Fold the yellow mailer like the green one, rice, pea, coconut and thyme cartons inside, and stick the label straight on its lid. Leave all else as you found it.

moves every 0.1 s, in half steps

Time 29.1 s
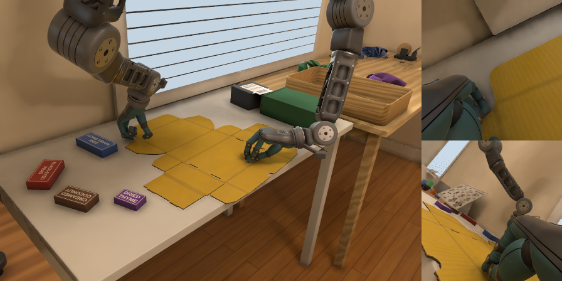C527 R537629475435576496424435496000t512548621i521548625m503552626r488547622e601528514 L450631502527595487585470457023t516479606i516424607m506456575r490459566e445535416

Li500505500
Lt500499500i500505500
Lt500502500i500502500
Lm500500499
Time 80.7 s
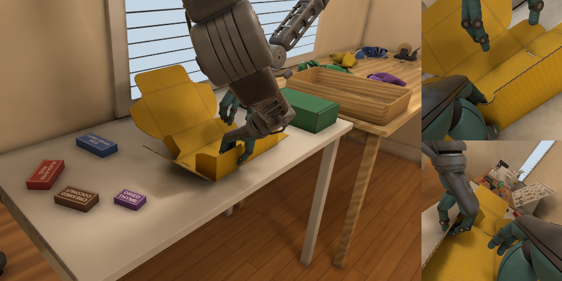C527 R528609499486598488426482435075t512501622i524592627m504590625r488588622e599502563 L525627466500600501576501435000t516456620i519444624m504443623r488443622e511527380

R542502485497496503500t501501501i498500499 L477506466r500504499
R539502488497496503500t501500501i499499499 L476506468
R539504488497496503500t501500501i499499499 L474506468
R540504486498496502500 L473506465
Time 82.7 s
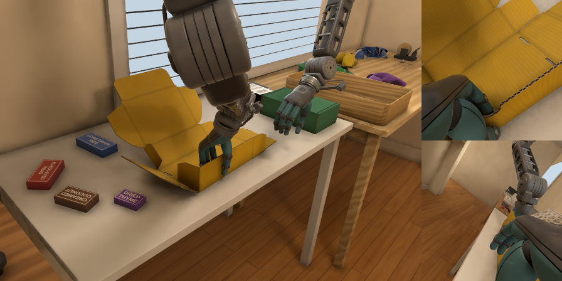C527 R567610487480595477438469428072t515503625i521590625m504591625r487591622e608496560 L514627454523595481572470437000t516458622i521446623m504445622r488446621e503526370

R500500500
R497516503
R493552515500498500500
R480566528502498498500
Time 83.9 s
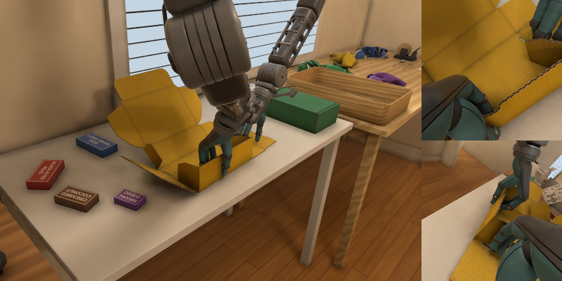C527 R536626495497600497436495423072t515503625i521590625m504590625r487591622e590511562 L514627454523595481572470438000t516458622i521446623m504445622r488446621e503526370

R450504430
R471486436
R486452472
R491424512
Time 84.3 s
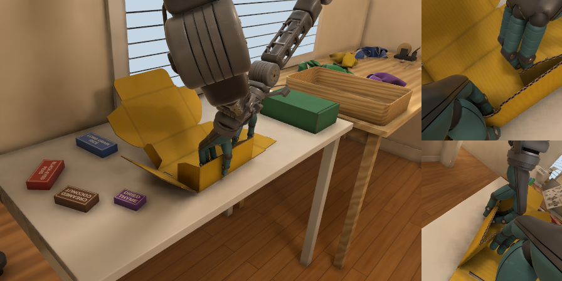C527 R530620486498600497436496423072t515503625i521590625m504591625r487591622e588516559 L514628454523595481572470438000t516459622i521446623m504445622r488446621e503526371

R494414525i501501501
R500432537498500502500
R512464566490500506500
R519492590487500512500
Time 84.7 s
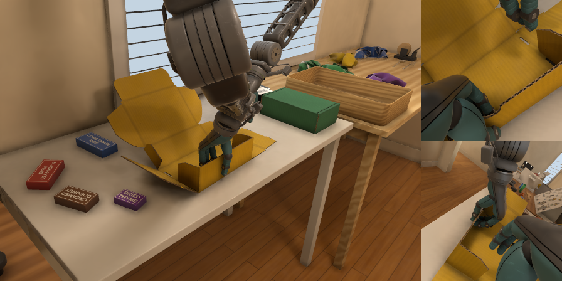C527 R531609497495600493436491424073t515503625i521591626m504591625r487591622e591504568 L514628454523595481572470437000t516459622i521446623m504445622r488446621e503526370

R520502596487500514500
R513506589485500513500i500500499
R495516589488500510500e454468535
R477526585490500508500e452490522
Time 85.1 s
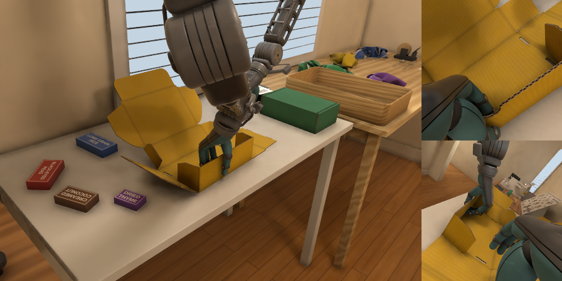C527 R531611516486598484437479425073t515503625i522591625m504591625r487591622e583493578 L514627454523595481572470437000t516459622i521446623m504445622r488446621e503526370

R461534575492500507500
R445542574493500505500
R438544570493500505500
R438544568495500505500e446538492
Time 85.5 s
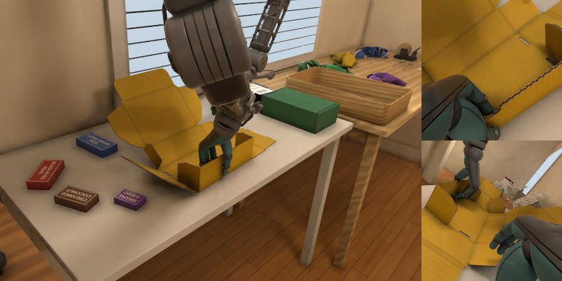C527 R520619531482596478438472426073t515503625i522591625m504591625r487591622e571496580 L514628454523595481572470437000t516459622i521446623m504445622r488446621e503526370

R440546550495500505500
R447544527
R470526498502500500500
R505506477505500497500
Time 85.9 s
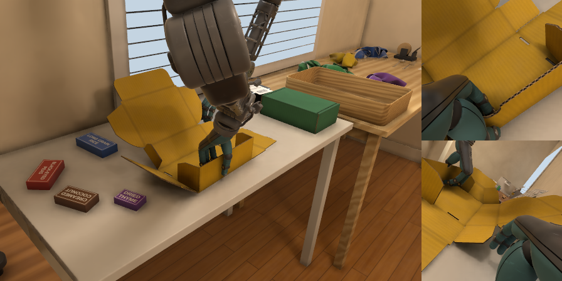C527 R512626535481595477439470427073t515503625i522591625m504591625r487591622e562504577 L514628454523595481572470437000t516459622i521446623m504445622r488446621e503526370

R538482467508500493500
R557470463510500492500
R566476449510500492500
R561490434512500492500i501499501
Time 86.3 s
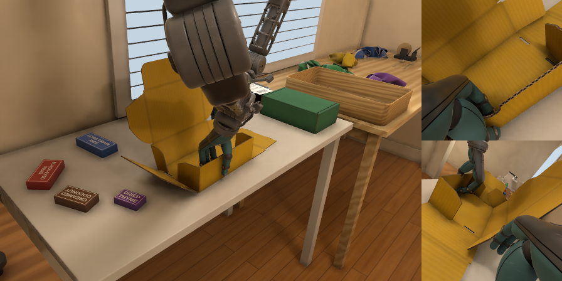C527 R523621527486598484437479425073t515503625i521591625m504591625r487591622e571499578 L514628454523595481572470438000t516459622i521446623m504445622r488446621e503526370

R549502425518500494500
R539510425522500494500
R523514429521500498500
R507514438518500504500
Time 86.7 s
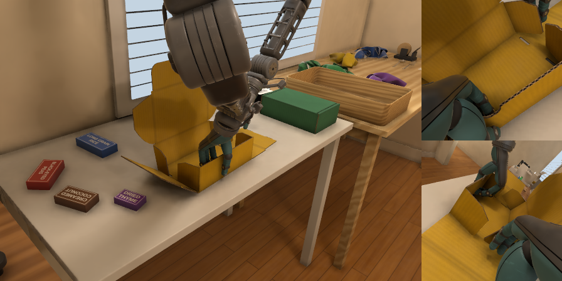C527 R530624512488599498437491423072t515503625i521590626m504590625r487591622e584504571 L514628454523595481572470438000t516459622i521446623m504445622r488446621e503526370

R498516442517500508500
R483514439517500508500
R463508437517502508500
R438506448511502506500
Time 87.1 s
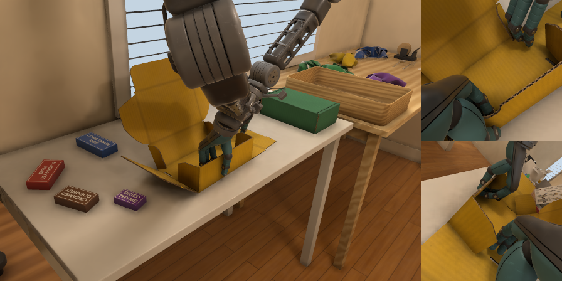C527 R524626500483598509436496423072t515503625i521590626m504590625r487591622e595514556 L514628454523595481572470438000t516459622i521446623m504445622r488446621e503526370

R430502462505500505500e484544460
R455472480e497512487
R499438487500500500500
R523420497
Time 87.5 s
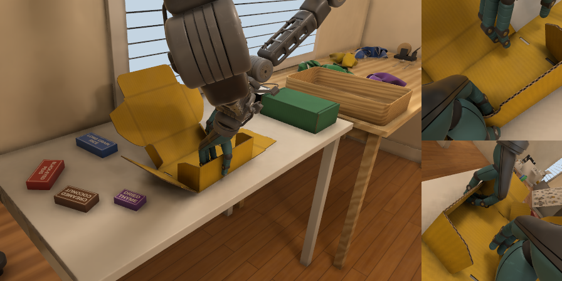C527 R518618496482598511437497423072t515503625i521590626m504591625r488591622e596516552 L514628454523595481572470438000t516459622i521446623m504445622r488446621e503526371

R523418497r500501499
R515446495r500501500
R507480497
hold
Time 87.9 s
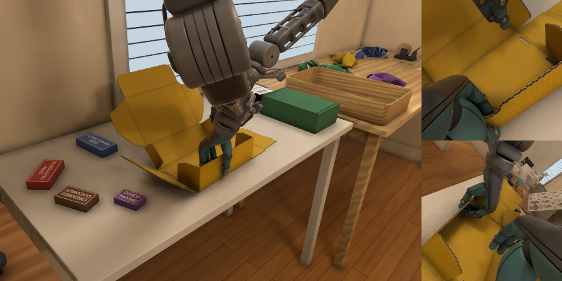C527 R521609495482598511437497423072t515503625i521590626m504591625r487592622e601510555 L514628454523595481572470438000t516459622i521446623m504445622r488446621e503526370

Rr500499500
hold
R503504505491498504500
R507508514480498508500
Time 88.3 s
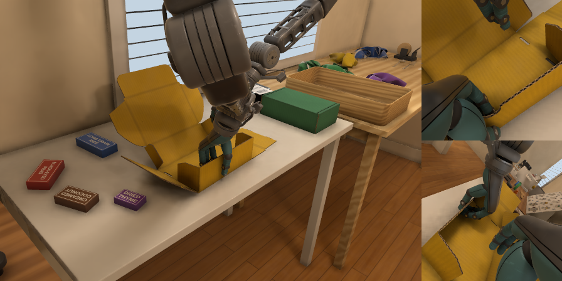C527 R521609496480598506437492422072t515503625i521590626m504591625r487591622e601509556 L514628454523595481572470438000t516459622i521446623m504445622r488446621e503526371

R511514527471498510500
R511514527469498512500
R511516533468498514500
R514516530468496514500
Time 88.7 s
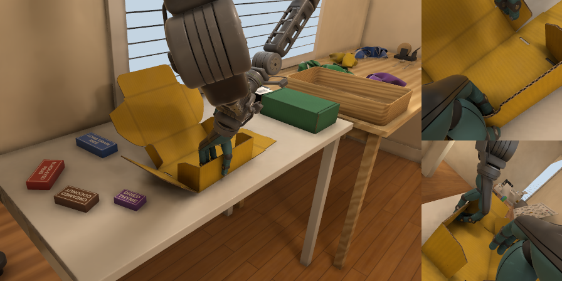C527 R523612501471594484440469426072t515503625i521590626m504591625r487591622e590504568 L514628454523595481572470438000t516459622i521446623m504445622r488446621e503526370

R512516529467496511500
R513516525467496511500
R513516525469496512500
R513516523469496512500
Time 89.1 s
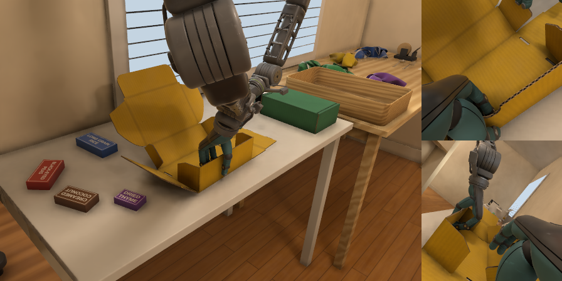C527 R526615506464585462446448434072t515503625i521590626m504591625r487591622e581506571 L514628454523595481572470438000t516459622i521446623m504445622r488446621e503526370

R508512518476496509500
hold
R500500502498500502500
hold
hold
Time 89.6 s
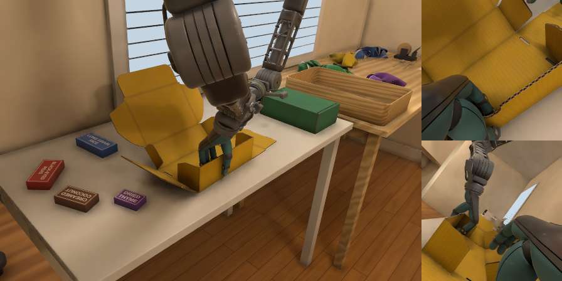C527 R526616508462581455448441438072t515503625i521590626m504591625r487591622e578509570 L514628454523595481572470438000t516459622i521446623m504445622r488446621e503526370

Rt507503501i500505499m500501500
Rt535523498i501520495m500510500r500505500
Rt554549484i503533487m500529499r499515498
R500500498t547570466i504540479m500549487r497536490
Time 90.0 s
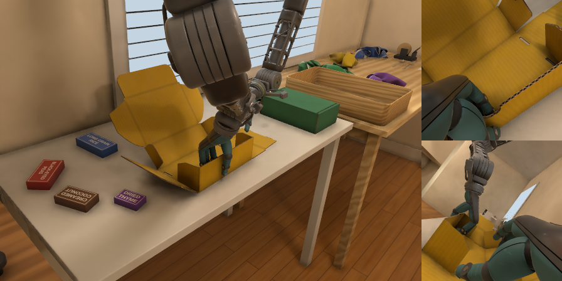C527 R526616508462581455448441438064t562536618i523617617m504612625r487602621e578509570 L514628454523595481572470438000t516459622i521446623m504445622r488446621e503526370

Rt511575454i504530479m500548478r496541483
Rt487554465i502518484m500526484r497529484
Ri501509491m500510491r498513490
Rt489510494m500505494r499508492
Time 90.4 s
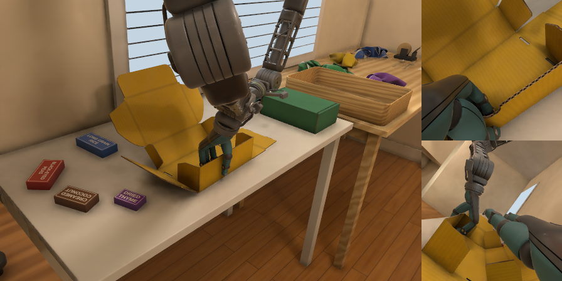C527 R526616508462581455448441438030t560601576i526643597m504649606r483639603e578509570 L514628454523595481572470438000t516459622i521446623m504445622r488446621e503526370

Rt493504499r499507493
R483518513t496502499
R459544536
R455560539
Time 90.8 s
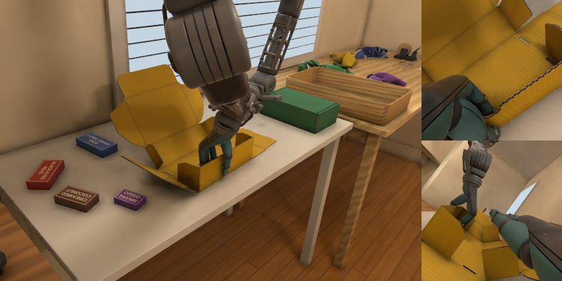C527 R521621513462581455449441438029t555604574i527644597m504653602r482645597e574512568 L514628454523595481572470438000t516459622i521446623m504445622r488446621e503526370

R475566521
R500558498
R515538487
R525518481m500499502
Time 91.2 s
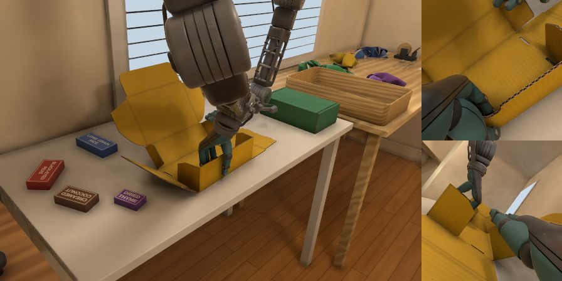C527 R521631513462580454449440438031t555604574i527644597m504655598r482647595e567521561 L514628454523595481572470438000t516459622i521446623m504445622r488446621e503526371

R532510476m501499502
R533510472r501497503
R533512470m500498503r501496504
R531514470m499497504r501496505
